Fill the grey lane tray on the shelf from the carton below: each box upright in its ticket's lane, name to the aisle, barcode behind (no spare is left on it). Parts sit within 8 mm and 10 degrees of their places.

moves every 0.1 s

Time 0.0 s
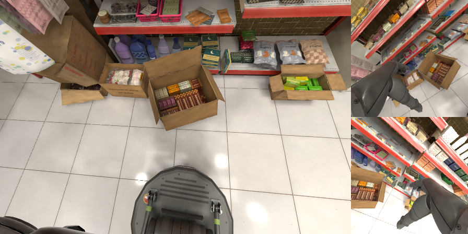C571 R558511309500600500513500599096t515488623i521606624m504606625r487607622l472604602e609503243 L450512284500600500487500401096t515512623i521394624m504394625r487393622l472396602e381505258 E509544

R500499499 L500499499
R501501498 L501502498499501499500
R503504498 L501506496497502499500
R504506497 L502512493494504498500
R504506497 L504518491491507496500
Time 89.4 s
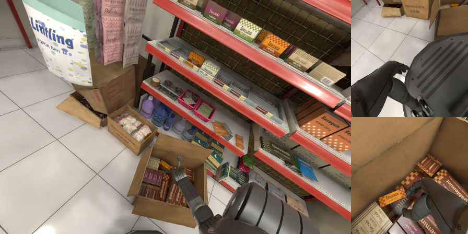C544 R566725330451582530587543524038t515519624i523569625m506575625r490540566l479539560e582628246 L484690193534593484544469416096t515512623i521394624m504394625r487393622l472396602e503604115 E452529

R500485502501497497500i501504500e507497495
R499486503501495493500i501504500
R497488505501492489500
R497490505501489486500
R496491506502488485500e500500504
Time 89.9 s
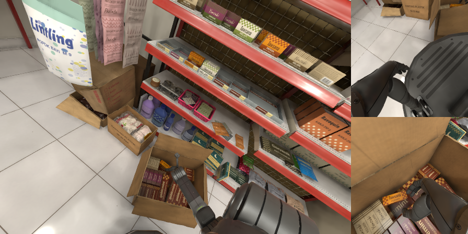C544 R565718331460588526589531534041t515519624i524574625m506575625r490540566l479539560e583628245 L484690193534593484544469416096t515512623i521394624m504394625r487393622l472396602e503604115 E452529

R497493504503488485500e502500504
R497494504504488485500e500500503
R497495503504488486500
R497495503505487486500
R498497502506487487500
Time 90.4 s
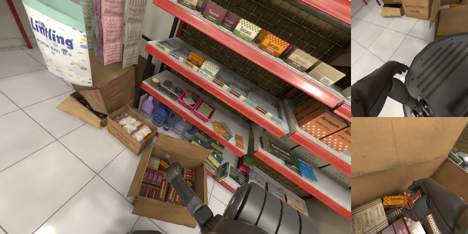C544 R565716333477594525585507553041t515519624i524575625m506575625r490540566l479539560e583628246 L484690193534593484544469416096t515512623i521394624m504394625r487393622l472396602e503604115 E452529

R498497503506486488500
R499496504506486488500
R500496504506485489500
R501497504506485490500
R502498505506485491500
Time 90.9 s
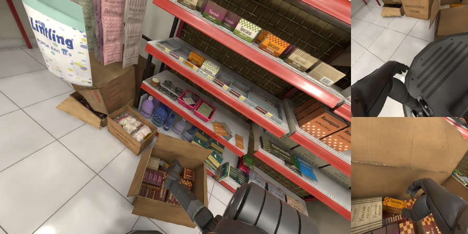C544 R565714336491594531565482574041t515519624i524575625m506575625r490540566l479539560e584627246 L484690193534593484544469416096t515512623i521394624m504394625r487393622l472396602e503604115 E452529

R502498506505486492500
R501500504504490495500e507498506
R500501503502494497500
R500501501501497498500
hold
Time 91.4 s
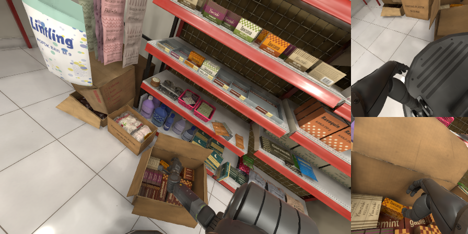C544 R565714338494593536550472582041t515519624i524575625m506575625r490540566l479539560e587626248 L484690193534593484544469416096t515512623i521394624m504394625r487393622l472396602e503604115 E452529

hold
hold
R500505500
R500511500501500501500
R500517500501499501500
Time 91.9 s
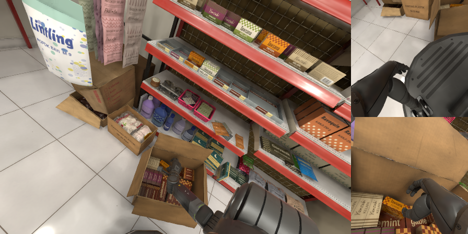C544 R565718338493593536550472582041t515519624i524575625m506575625r490540566l479539560e585627249 L484690193534593484544469416096t515512623i521394624m504394625r487393622l472396602e503604115 E452529

R500521500501498501500
R499525501
R500526500
R500522500
R500517500
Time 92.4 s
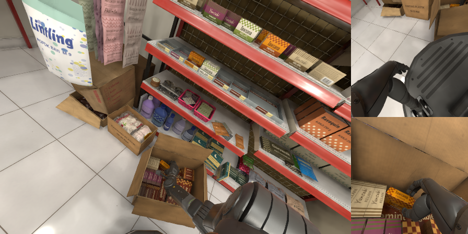C544 R565730338492593537549472582041t515519624i524575625m506575625r490540566l479539560e577630257 L484690193534593484544469416096t515512623i521394624m504394625r487393622l472396602e503604115 E452529

R500510500
R500505500
hold
R500500500
hold
Rt500502500i500498500m500497500
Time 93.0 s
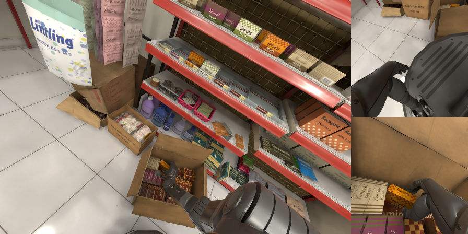C544 R565732338492593537549472582041t515519624i524575625m506575625r490540566l479539560e574630260 L484690193534593484544469416096t515512623i521394624m504394625r487393622l472396602e503604115 E452529

Rt501504500i499499500m500498500
Rt501517497i499493499m500492498r500501498l500500498
Rt500501500i500500501m500499500r500501500l501500500
Rt501511497i500494499m500493498r500500499l500500499
Rt501508498m500495499r500500497l501500497
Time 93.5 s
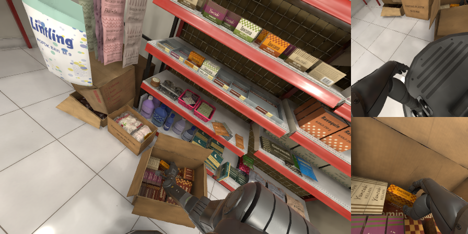C544 R565732338492593537549472582028t515527623i524571625m506569624r490540565l479539559e574630260 L484690193534593484544469416096t515512623i521394624m504394625r487393622l472396602e503604115 E452529

Rt501512497i499493498m500493498l501500497
R500498500t502522493i499489497m500489496
Rt503533487i498484496m499484494r500500497l500500498
R500498501t504535485i498483495m499483493l500500498
Rt504537483i498481494m499481492r500500497l500500498
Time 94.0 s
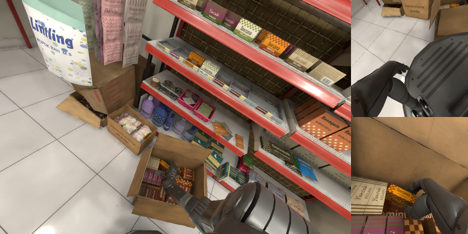C544 R566732338492593537549472582024t515529623i523569624m506568624r490540560l479539555e574630260 L484690193534593484544469416096t515512623i521394624m504394625r487393622l472396602e503604115 E452529

Rt505537483i498480494m500480492r500500497l500501498
Rl500501498
R501497500r500501498
R503493499t504538482l500501498
R503485499
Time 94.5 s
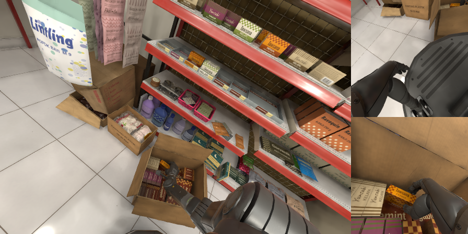C544 R566730338492593537549472582024t515528624i524567625m508567624r491541557l479540552e575630259 L484690193534593484544469416096t515512623i521394624m504394625r487393622l472396602e503604115 E452529

R503476499r499501499l500501499
R501469500
R500467500
R500470500t506539481r500501499l500501500
R500479500
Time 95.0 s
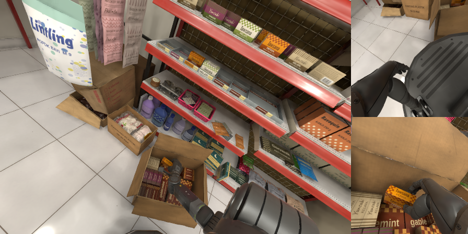C544 R567716338492593536549472582024t515528624i524567625m508567624r490542556l478542551e585627249 L484690193534593484544469416096t515512623i521394624m504394625r487393622l472396602e503604115 E452529

R500487500
hold
hold
hold
hold
R499493499501500500500
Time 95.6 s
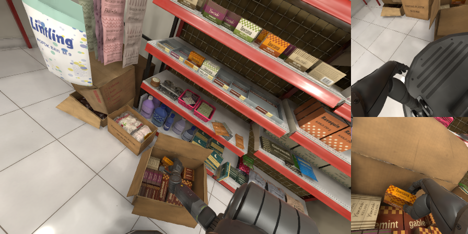C544 R567714338492593537549472582024t515528624i524567625m508567624r490543556l478542551e587626247 L484690193534593484544469416096t515512623i521394624m504394625r487393622l472396602e503604115 E452529

R496485498
R490473495502499499500
R482462493503498498500e513492485
R475451491503497497500
R471443492504496496500
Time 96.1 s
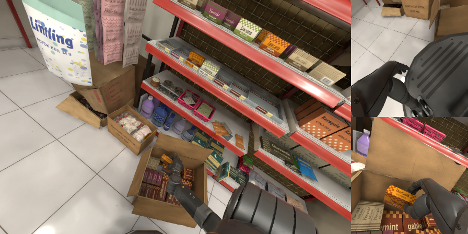C544 R560699335493591540546467582024t515528624i524567625m508567624r490543556l478542551e592623241 L484690193534593484544469416096t515512623i521394624m504394625r487393622l472396602e503604115 E452529

R470438496504496496500e508493489
R471437500504497496500e506495497
R474435507504497496500e504498505
R478435512504498496500e501502511
R482435518504499497500e499504519
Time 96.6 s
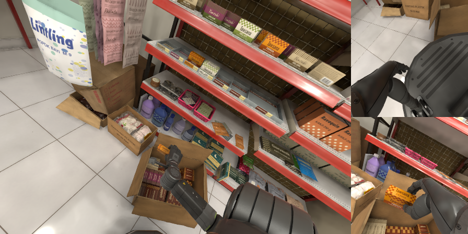C544 R546667337498589546539459582024t515528624i524567625m508567624r490543556l478542551e594621240 L484690193534593484544469416096t515512623i521394624m504394625r487393622l472396602e503604115 E452529

R484434523503499498500e496505527
R488436527503500498500e493506534
R492438530503501498500e491506541
R494439533502501498500e488504547
R496438535502501498500e486501552
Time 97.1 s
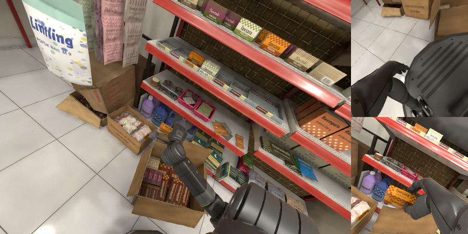C544 R541634351501587550538454580024t515528624i524567625m508567624r490543556l478542551e591624258 L484690193534593484544469415096t515512623i521394624m504394625r487393622l472396602e503603115 E452529

R498438536502502498500t507539481i498482495r500501500e483497555
R499440536e482493556
R499439537501502499500e481487558
R500441536501502499500e480482557
R499438536502502500500e480476557
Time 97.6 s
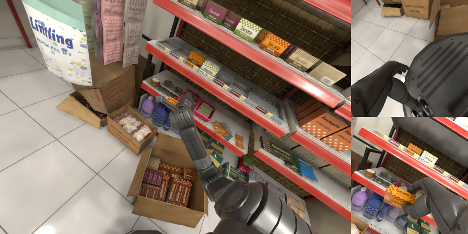C544 R540607368505586551539451578024t517528624i525568625m508567624r490543556l478542551e581619287 L484690193534593484544469416096t515512623i521394624m504394625r487393622l472396602e503603115 E452529

R498439534501502500500
R498438533502501499500
R497438532
R498438532502500499500
R499440532502500499500e484458537
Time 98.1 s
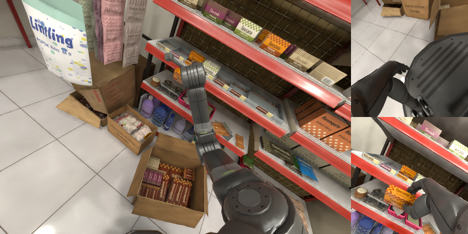C544 R539572388507585552540449576024t517528624i525568625m508566624r490543556l478542551e570602313 L484690193534593484544469416096t515512623i521394624m504394625r487393622l472396602e503603115 E452529

R503450531503500499500
R507460530503499499500
R508475523t504539481i497482494m497482493
R507486515502499500500
R503493507
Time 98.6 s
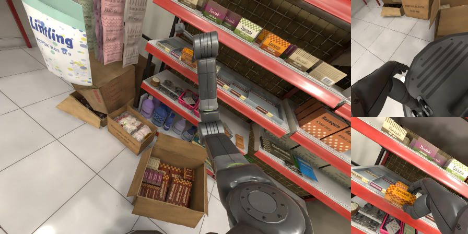C544 R543555401508584554539447575024t517528624i524568625m505566624r490543556l478542551e566588322 L484690193534593484544469416096t515512623i521394624m504394625r487393622l472396602e503603115 E452529

hold
hold
R500499498501500500500m501484493
hold
hold
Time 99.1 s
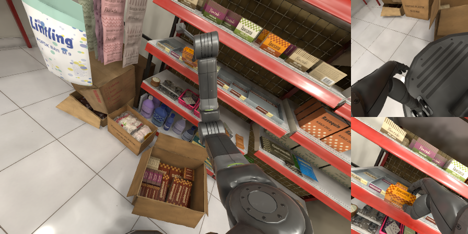C544 R543555402508583555539446575024t517528624i524568625m506566624r490543556l478542551e567588322 L484690193534593484544469416096t515512623i521394624m504394625r487393622l472396602e503603115 E452529

hold
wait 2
R499497498
Rt503539481m499483493
hold
hold
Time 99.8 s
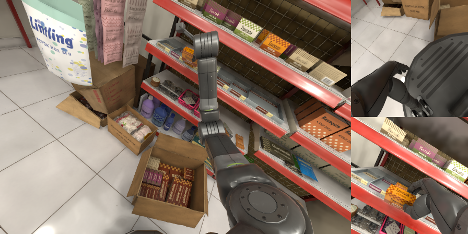C544 R543555402508583555539446575024t516528624i524568625m505566625r490543556l478542551e566588322 L484690193534593484544469416096t515512623i521394624m504394625r487393622l472396602e503603115 E452529

R502499501500499499500
R504499505
R507499509500498498500
R508499513500497498500
R511500517500497498500
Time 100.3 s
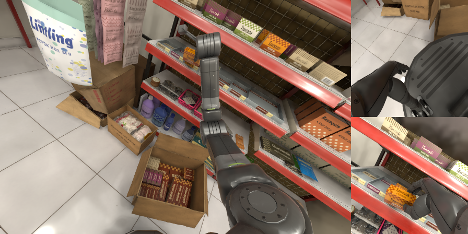C544 R545555407509583555534445576024t516528623i524568625m505566625r490543556l478542551e568587322 L484690193534593484544469416096t515512623i521394624m504394625r487393622l472396602e503603115 E452529

R512500520
R513499520
R512499519
R511499517
R509500514
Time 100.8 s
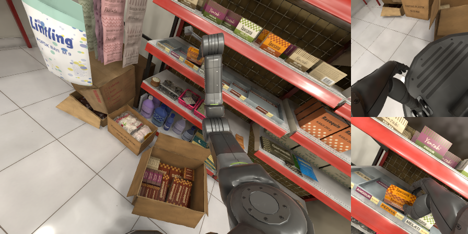C544 R551556417509583555533446577024t516528623i524568625m505566625r490543556l478542551e569584323 L484690193534593484544469416096t515512623i521394624m504394625r487393622l472396602e503603115 E452529

R505502508499500501500
R502505503498501502500
R498504501t503539481
R496503502
R498504502502500503500
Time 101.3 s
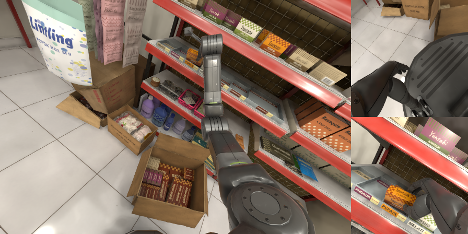C544 R551559420508584553535448578024t515528623i524568625m505567625r490543556l478542551e568584324 L484690193534593484544469416096t515512623i521394624m504394625r487393622l472396602e503603115 E452529

R502507500503500505500e507508495
R504509498503500505500
R504508497502500504500
R503506497502500503500
R502504497502500503500t502530488i499486496m501487495
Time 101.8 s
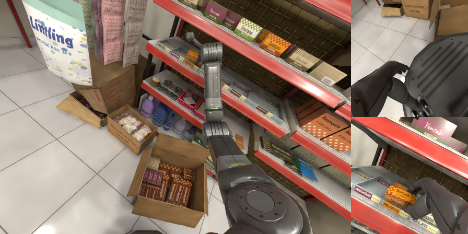C544 R553563419501582557539447575024t515528623i523568625m505567625r490543556l478542551e571588321 L484690193534593484544469415096t515512623i521394624m504394625r487393622l472396602e503603115 E452529

R502503498t501511497i500495499m500495499
Rt500499500i500501500m499500500
Rm499501500
Rt499500500i500502500m499502500
Ri500501500
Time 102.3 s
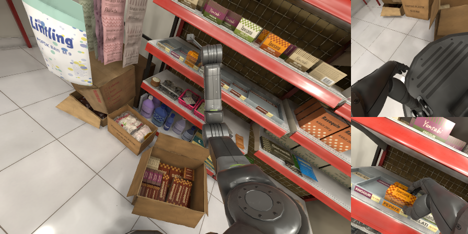C544 R553563419500582558540447575029t515525624i524570625m505567624r490543556l478542551e571589320 L484690193534593484544469416096t515512623i521394624m504394625r487393622l472396602e503603115 E452529

Rt500498499i500504500m500505500
R500499499t500498499i500503500m500506500
R500499498t500497499m500507501
R500496498t500495500i500502500m500508501r500500503l500500503
R500493499t500495501i500503500m501508501r500498506l501498505
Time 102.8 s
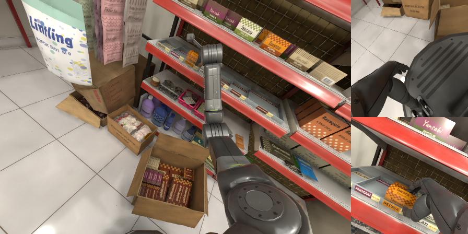C544 R553563418500582557540447575037t515522623i524573625m505574625r490543557l478542552e571589320 L484690193534593484544469416096t515512623i521394624m504394625r487393622l472396602e503603115 E452529

R501490500t500495501i500504500m501507500r500496505l501497506
R501491500m501505500r500498505l500499503
R501491500t501496500i500504500m501503500r500500502l500500502
R500492500r500500502l500500502
R500494499i500502500m501500500r500500502l501499503
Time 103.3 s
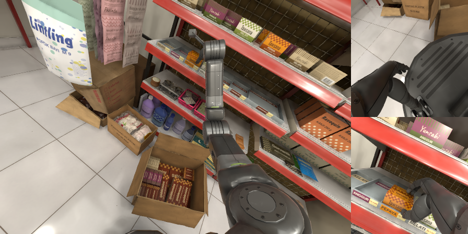C544 R553559419500582557540447575050t515515624i524579625m506582625r490540564l478540558e571587322 L484690193534593484544469416096t515512623i521394624m504394625r487393622l472396602e503603115 E452529

Rm500498500
R497497494r500500502
R494497489
R490497483
R488497480
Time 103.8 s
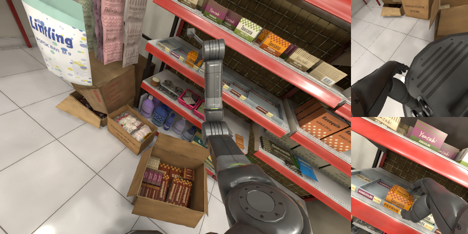C544 R550559414500582558540447575050t515514624i524579625m506580625r490540566l479539560e570588321 L484690193534593484544469416096t515512623i521394624m504394625r487393622l472396602e503603115 E452529

R489498483
R493498489
hold
R499498498
hold
hold
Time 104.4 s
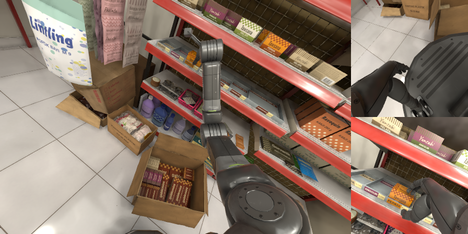C544 R548558411500582557540447575050t515514624i524579625m506580625r490540566l479539560e569590321 L484690193534593484544469415096t515512623i521394624m504394625r487393622l472396602e503603115 E452529

R497499493
R493500485t500498500i500502500m500502500
R488505474
R486511464499499500500t500497500i500503500m500502500
R487524455497498500500t500496500i500504500m500503500e508524482
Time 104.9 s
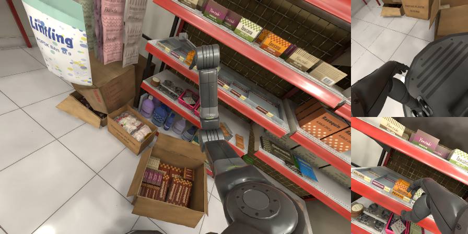C544 R544561401500582557540447575054t515513624i524581625m506581625r490540566l479539560e570594318 L484690193534593484544469416096t515512623i521394624m504394625r487393622l472396602e503603115 E452529

R490537451495498500500t500498500i500502500m500502500
R495548453492498500500t500495500i500504500m500505500
R500552458490498500500t500498500i500502500m500502500
R503555461489497500500t500495500i500505500m500505500
R504558463488497500500t500498500i500502500m500501500e515528459
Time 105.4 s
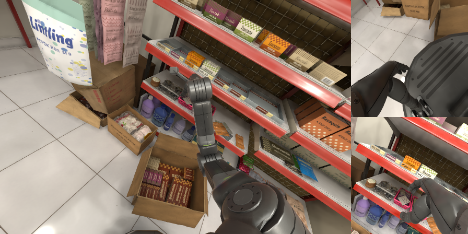C544 R542589377497590544536459584065t515507624i524587626m506587625r490540566l479539560e575611302 L484690193534593484544469416096t515512623i521394624m504394625r487393622l472396602e503603115 E452529

R505559464488497500500t500494500i500506500m500506500
R505558466488497500500t500498500i500501500m500502500
R505559465488497499500t500494500i500506500m500506500
R505557465488497499500t500498500i500501500m500501500
R505558465488497499500t500494500i500506500m500506500e514512454
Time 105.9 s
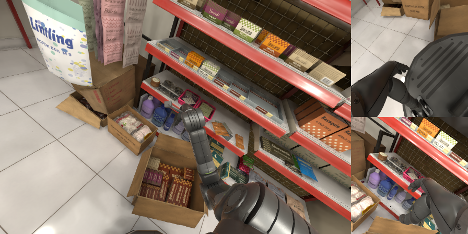C544 R544620358496597524531478593075t515501624i524592626m507592625r490540566l479539560e582623278 L484690193534593484544469416096t515512623i521394624m504394625r487393622l472396602e503604115 E452529

R504557466489497499500t500498500i500501500m500502500e514508455
R504558465489497499500t500494500i500506500m500506500e512505456
R504557465489497500500t500498500i500502500m500502500e510503457
R504558465489497500500t500495500i500506500m500506500e510500459
R505559465489496500500t500498500i500502500m500502500
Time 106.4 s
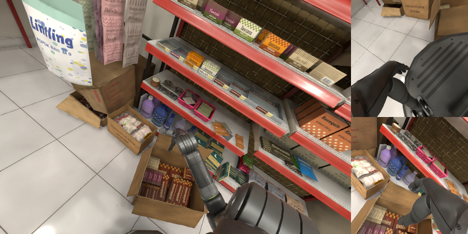C544 R546651340496600505525496597089t515495624i524599626m507599625r490540566l479539560e589625255 L484690193534593484544469416096t515512623i521394624m504394625r487393622l472396602e503603115 E452529

R505560466489496499500t500495500i500505500m500505500
R506560468490496500500t500498500i500501500m500502500
R506560470491496500500t500495499i500504499m500505500
R507562472491496500500
R506562475491497500500e501498491
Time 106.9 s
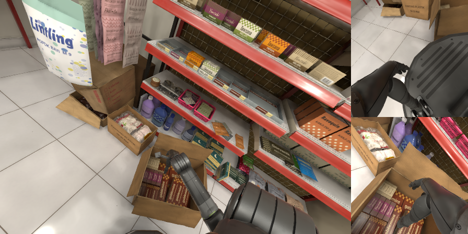C544 R550683324497599487518514597096t515489623i524604625m507604625r490540566l479539560e591624241 L484690193534593484544469416096t515512623i521394624m504394625r487393622l472396602e503604115 E452529

R506562479492497501500
R505556485494497501500
R504548490495498500500
R502533495497499500500
R501520499498499500500
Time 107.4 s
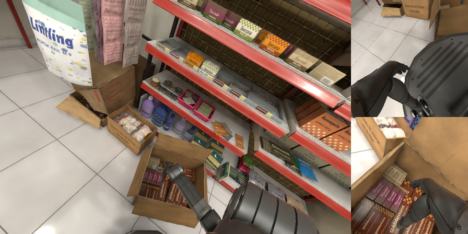C544 R552708317497597477514523596096t515489623i524604625m507604625r490540566l479539560e588625242 L484690193534593484544469416096t515512623i521394624m504394625r487393622l472396602e503604115 E452529

R500509500
hold
hold
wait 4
R500500501
hold
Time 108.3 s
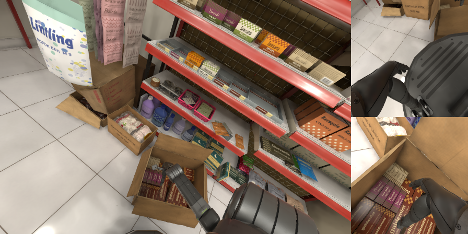C544 R552710317497597476514524596096t515489623i524604625m507604625r490540566l479539560e588626243 L484690193534593484544469416096t515512623i521394624m504394625r487393622l472396602e503604115 E452529

hold
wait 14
R500502500
R500507500
R499515500
R499520500
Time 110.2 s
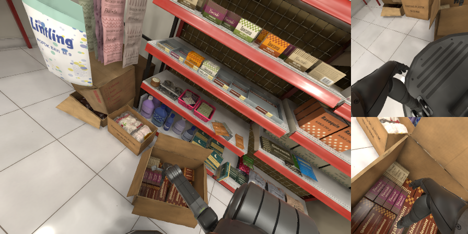C544 R552714318497597476514524596096t515489623i524604625m507604625r490540566l479539560e586626244 L484690193534593484544469416096t515512623i521394624m504394625r487393622l472396602e503604115 E452529

R500521500
R500521500500499501500
R500525499
R500528500
R500527499
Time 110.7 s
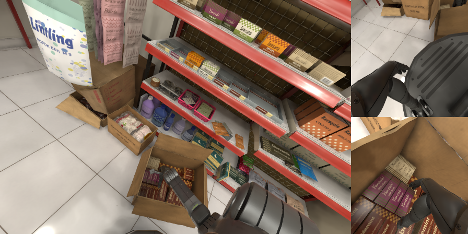C544 R552727318497597476513524596096t515489623i524604625m507604625r490540566l479539560e581629248 L484690193534593484544469416096t515512623i521394624m504394625r487393622l472396602e503604115 E452529

R500521500
R500514500
R500507500
hold
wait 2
Rt500502501i500499501m500498500
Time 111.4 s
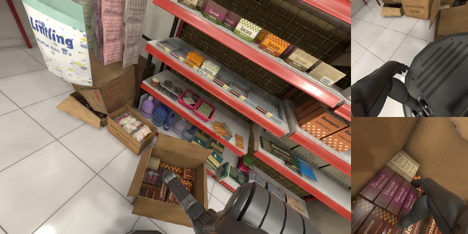C544 R552733318497597476513524596096t515489623i524604625m507604625r490540566l479539560e577630251 L484690193534593484544469416096t515512623i521394624m504394625r487393622l472396602e503604115 E452529

hold
Rt500505501i499496501m499500500
Rt500511502i499495501m500497500r500500499l500500499
R500500500t501523504i499491502m500491501r500500497l500500497
Rt501535503i500487502m500485501
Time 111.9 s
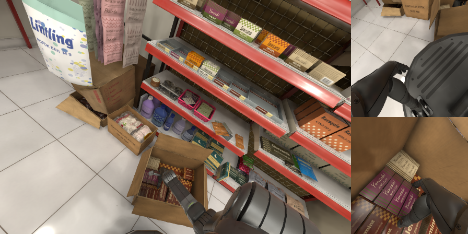C544 R552733318497597476513524596094t514491624i523599626m506600625r490540565l479539559e577630251 L484690193534593484544469416096t515512623i521394624m504394625r487393622l472396602e503604115 E452529

Rt502548500i499481502m500481500r500500497
Rt503550499i499480502r500500497l501501497
Rt503549499i499481502
Rt503547499i499482502r500500497
Rt503550499i499481502m499485499r500500497l500500498
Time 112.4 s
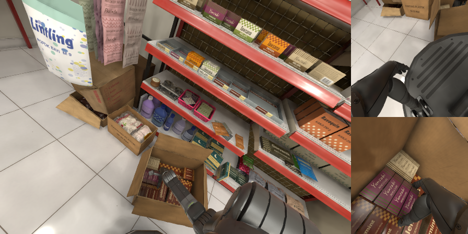C544 R552733318496597476513525596089t514493624i524597627m507595626r490540561l479540555e577630251 L484690193534593484544469416096t515512623i521394624m504394625r487393622l472396602e503604115 E452529

hold
Rt504550498r500501497l500500498
hold
hold
Rr499501499l500501499
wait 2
R502498504r500502499l500501499
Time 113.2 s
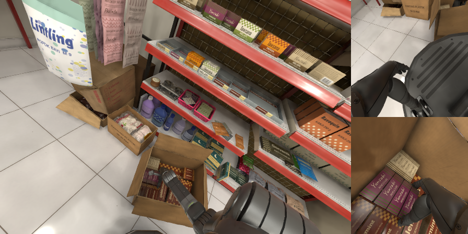C544 R552733318496597476513524596088t514493624i524597627m506595626r490542557l478541552e577630251 L484690193534593484544469416096t515512623i521394624m504394625r487393622l472396602e503604115 E452529

R503495506
R502484506
R500474502
R500466501
R500465500
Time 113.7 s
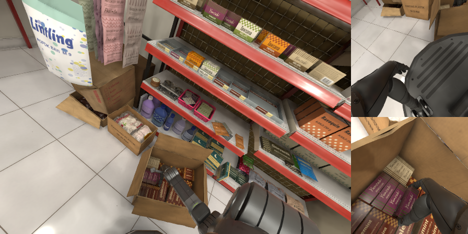C544 R552724320497597476513524596088t514493624i524597627m506595626r490543556l478542551e582628248 L484690193534593484544469416096t515512623i521394624m504394625r487393622l472396602e503604115 E452529

R500472500e514494494
R500481500e510496497
Re505498499
R500496500
hold
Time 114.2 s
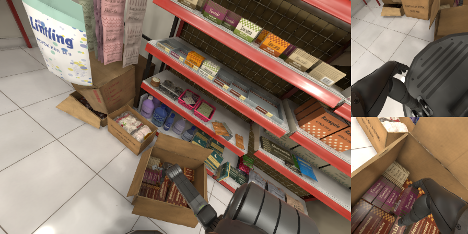C544 R552715320497597476513524596088t514493624i524597627m506595626r490543556l478542551e586626246 L484690193534593484544469416096t515512623i521394624m504394625r487393622l472396602e503603115 E452529

hold
R498497501500502500500
R494495502500503500500
R486496502500506500500t505550498i498481502m499484499
R481499501500509500500e484507502
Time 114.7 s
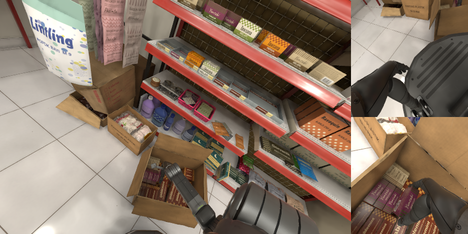C544 R550714320496597476517524596088t514493624i524597627m506595626r490543556l478542551e584628246 L484690193534593484544469416096t515512623i521394624m504394625r487393622l472396602e503603115 E452529

R480503501501509500500e484506504
R485506500501508499500e488504505
R492508499e493503506
R497509500e499501507
R500507500e503499507
